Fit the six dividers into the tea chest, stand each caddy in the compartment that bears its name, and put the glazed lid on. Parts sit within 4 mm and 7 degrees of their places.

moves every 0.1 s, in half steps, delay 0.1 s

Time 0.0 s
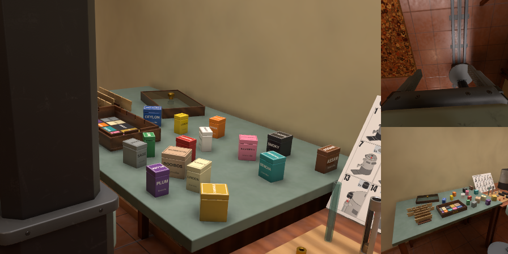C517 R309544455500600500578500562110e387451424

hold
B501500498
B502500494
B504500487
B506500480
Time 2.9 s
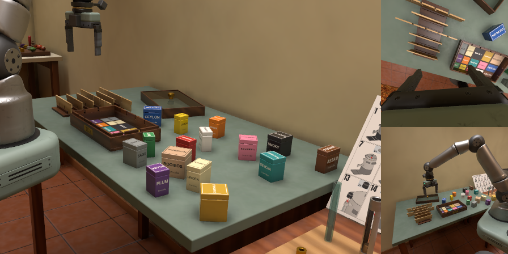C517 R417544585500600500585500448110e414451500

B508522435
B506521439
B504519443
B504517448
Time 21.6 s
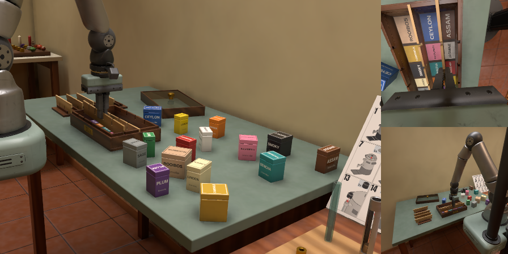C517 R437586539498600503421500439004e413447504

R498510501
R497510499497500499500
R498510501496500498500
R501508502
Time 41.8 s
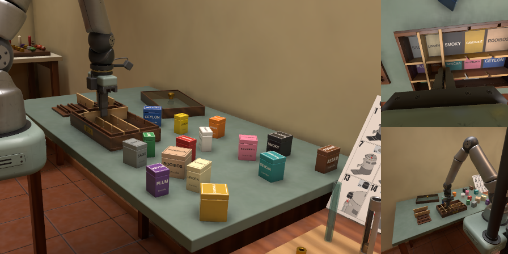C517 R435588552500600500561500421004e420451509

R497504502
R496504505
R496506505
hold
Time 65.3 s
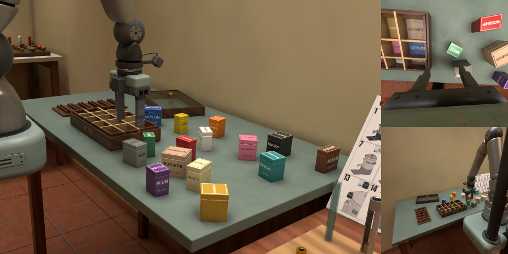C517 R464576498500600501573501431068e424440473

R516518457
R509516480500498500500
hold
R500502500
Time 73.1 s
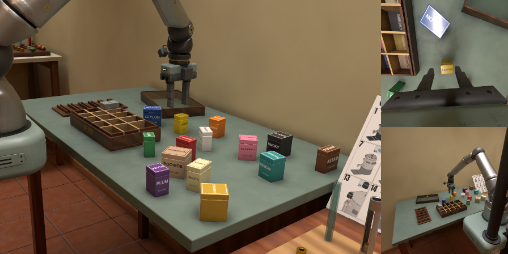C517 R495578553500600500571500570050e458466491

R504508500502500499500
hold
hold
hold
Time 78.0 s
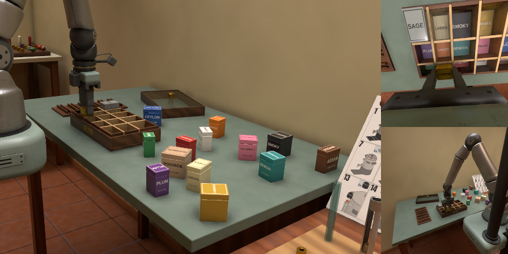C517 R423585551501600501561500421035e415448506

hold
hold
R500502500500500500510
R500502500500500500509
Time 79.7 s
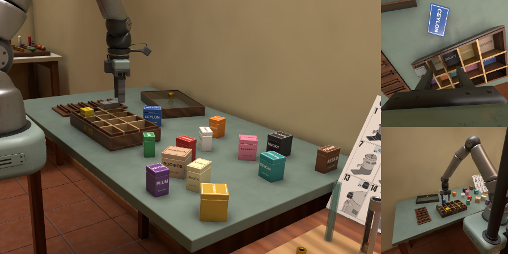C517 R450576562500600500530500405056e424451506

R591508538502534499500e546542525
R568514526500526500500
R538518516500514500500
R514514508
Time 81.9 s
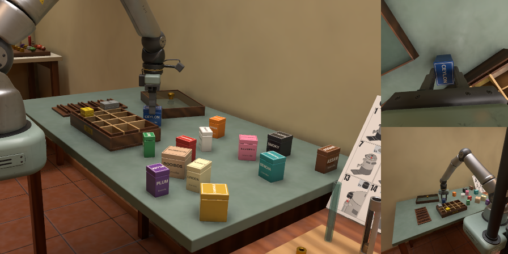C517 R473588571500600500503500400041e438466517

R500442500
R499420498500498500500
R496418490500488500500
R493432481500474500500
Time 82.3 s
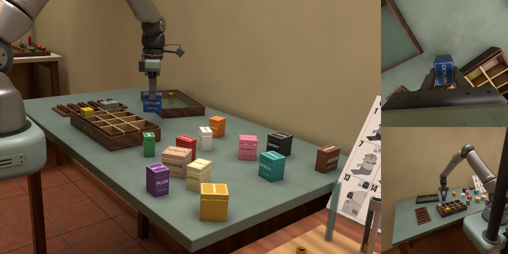C517 R472574571500600501505501400041e434460512

R487462463500450500500
R483486447498428501500
R480498437498416501500
R477500432500410500500
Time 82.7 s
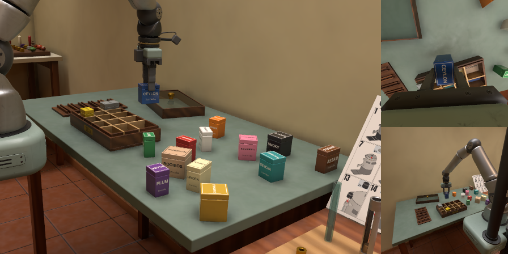C517 R469567561500600500547500412041e432453502

R476498430500408500500
R477498429500406500500
R477500429500406500500
R477500429497406499500
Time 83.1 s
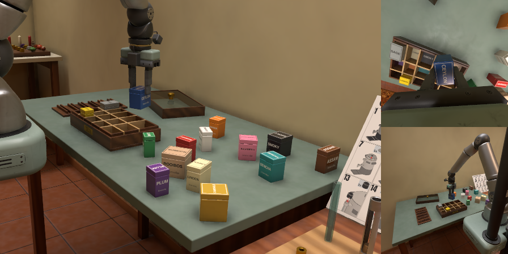C517 R464567546500600501594500465041e431447490

R477500432497406499500
R477500432500408500500
R481500439500418500500
R483502449498432501500
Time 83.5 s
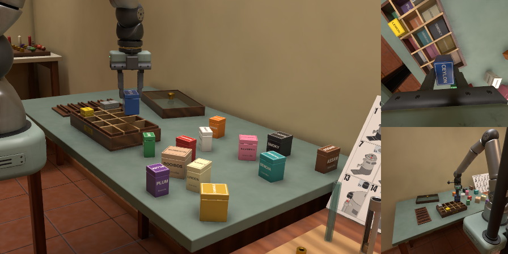C517 R459567530501600501594499534041e428442479

R487510468498454501500
R494514483500478500500
R499510494500492500500
hold
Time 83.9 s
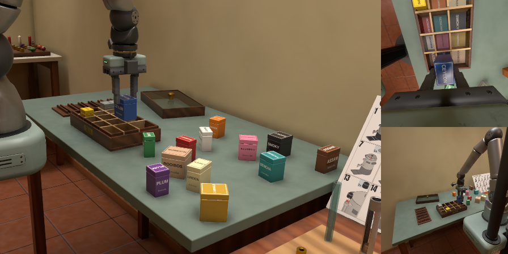C517 R457569524500600500580500560041e426441474

R500500500
hold
R500502500
R500510500
R501522502
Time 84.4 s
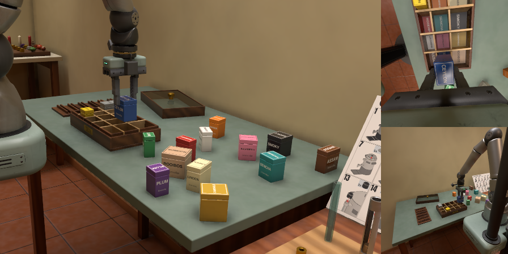C517 R457570524500600500580500560041e427441474

R501530502
R500534500
R500536500
R500538500
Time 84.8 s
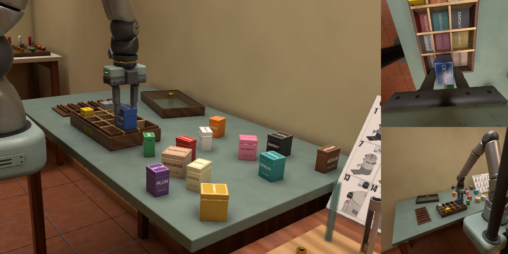C517 R457576524500600500580500560041e432444477

R500536500
R500532500
R500524500e521512511
R500514500
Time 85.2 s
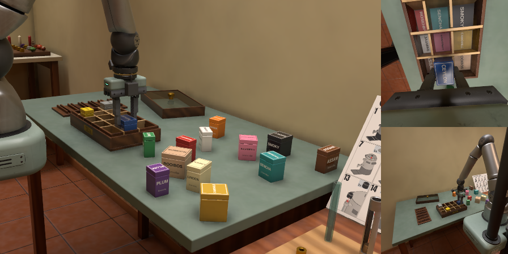C517 R457585524500600500580500560041e437448482

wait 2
R500500500
hold
R500500500500500500510
R500500500500500500509
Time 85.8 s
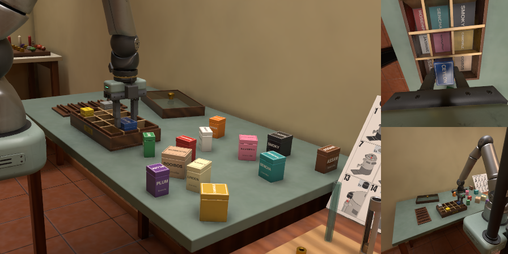C517 R457586524500600500580500560041e439449483

hold
hold
R500498500
R499486498
R501472497
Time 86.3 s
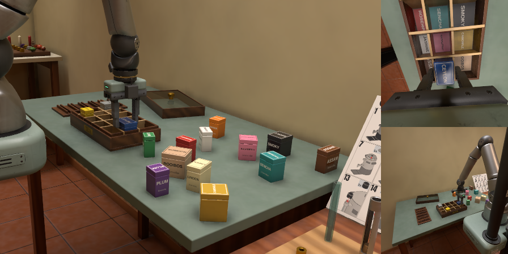C517 R457585524500600500580500560050e439449483

R510458489500506500500
R523456476500514500494
R544470449500528500500
R560490430500540500500
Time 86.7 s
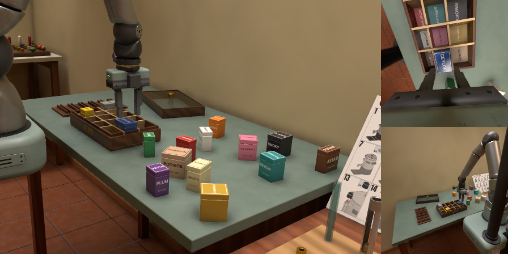C517 R461577520501600500584499554044e434445476

R566504424501542502500
R561510432500538500500
R542516453500526500500
R520520476500514500500
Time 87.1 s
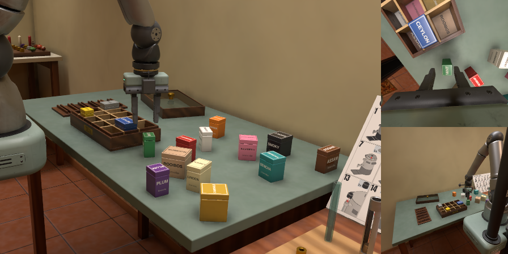C517 R474578505500600500596500527044e436445469

R508512490
hold
hold
R500516500
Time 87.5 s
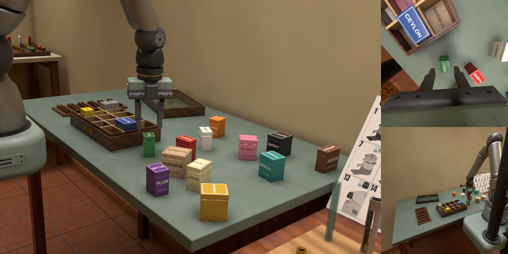C517 R476580503500600500597500523044e439446468

R500532500
R499538503
R498534501
R500520500
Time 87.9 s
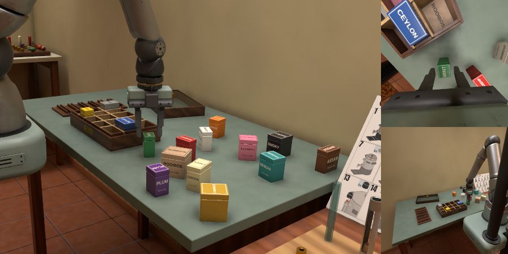C517 R476587503500600500597500523044e443449471

R500508500500500500460
R500502500500500500460
R500500500500500500470
hold
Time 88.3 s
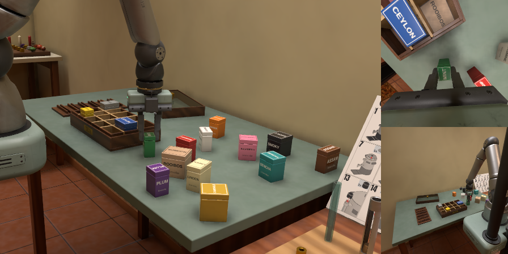C517 R476588503500600500597500523029e445450472

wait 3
R500490500
R500474500
R500448500
R498426501500502500500
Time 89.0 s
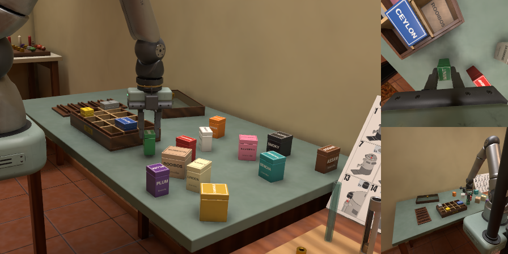C517 R476586503500600500597500523029e443449471

R493420504500508500500
R485430514500520500500
R470456531500542500500
R453482546498562501500
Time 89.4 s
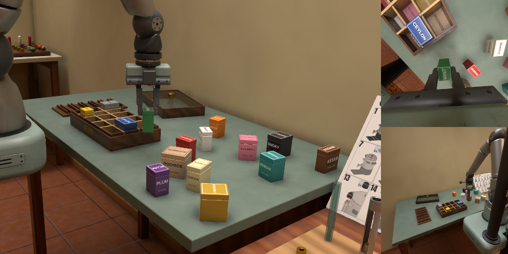C517 R474569504501600500599499515029e429441467

R441496557498576501500
R436500563501586502500
R434500564503590501500
R434500564500590500500
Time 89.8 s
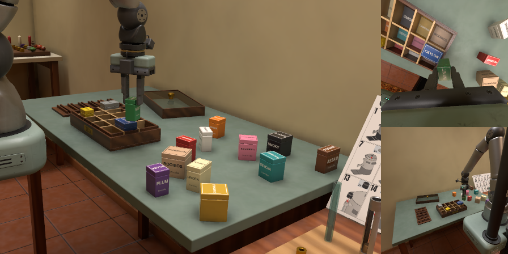C517 R462567516500600500591500460029e422439474

R431500564500590500500
R432500565500590500500
R432500565501590502500
R432500565501590502500
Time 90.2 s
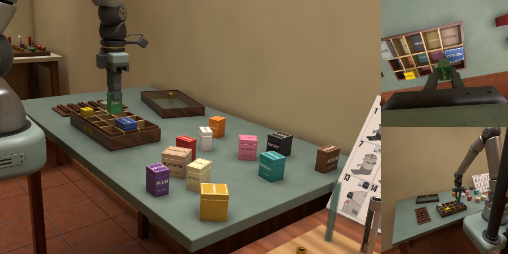C517 R447567531501600500545499410029e416439481

R434500564502590499500
R434500564502590499500
R432500565501590502500
R435500562501588502500
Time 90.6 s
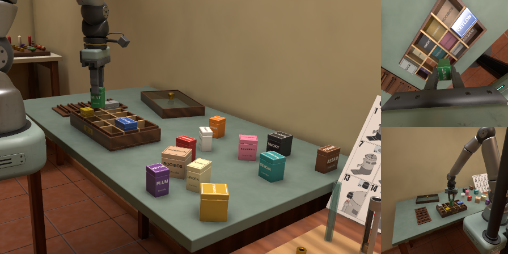C517 R432567545501600500477500403029e411440489

R442502555500578500500
R453504546500564500500
R471510530502540499500e495510522
R485512514502520499500
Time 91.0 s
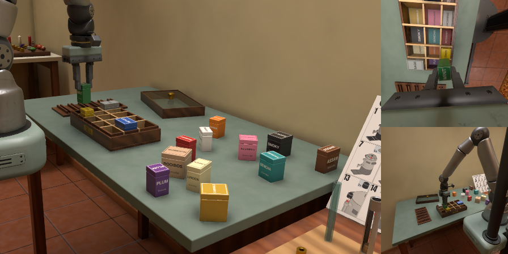C517 R419568557500600499426500432029e406442498

R496508505
R498502501
hold
hold
R500502500496500498500
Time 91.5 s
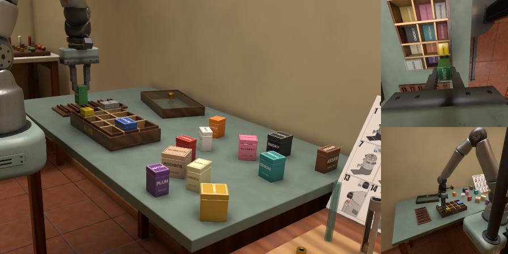C517 R417569559500600500421500439029e406443500

R500504500492500495500
R498512501
R498520501
R500528500499500498500
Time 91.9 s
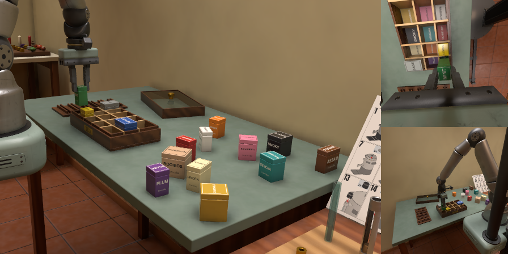C517 R416571559503600497421500439029e405444502

R500532500
R500536500
R500538500
R500538500
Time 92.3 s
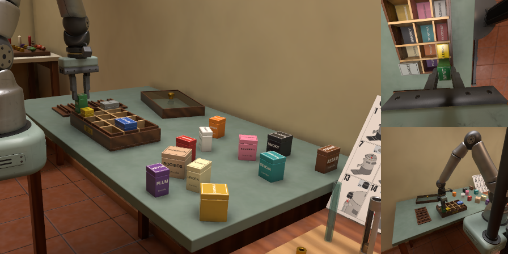C517 R417578559503600496421500439029e406447507

R500534500
R500524500
R499514498
hold
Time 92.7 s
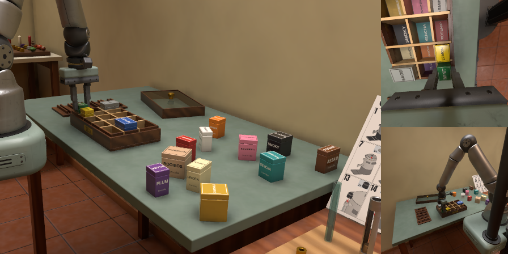C517 R416585559503600496421500439029e407451513

hold
R500500500500500500510
R501500502500500500509
hold
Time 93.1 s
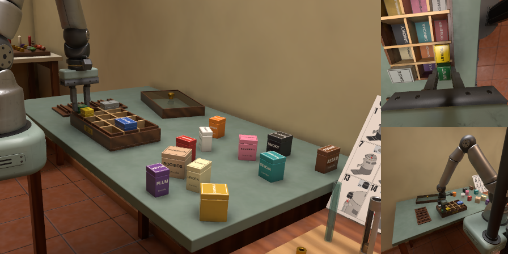C517 R416586559503600496421500439030e407451513

hold
R499498498
R500486500505500504500
R502472499509502506500
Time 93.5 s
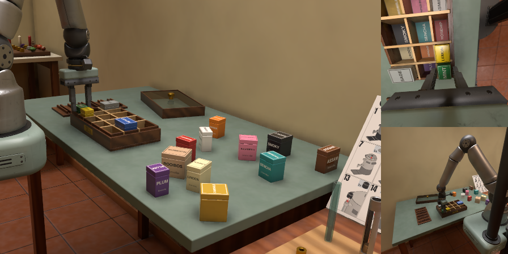C517 R416585559503600497421500439038e407451513

R510460489505504504500
R521456477501508502536
R545472451500516500500
R568490427500524500500
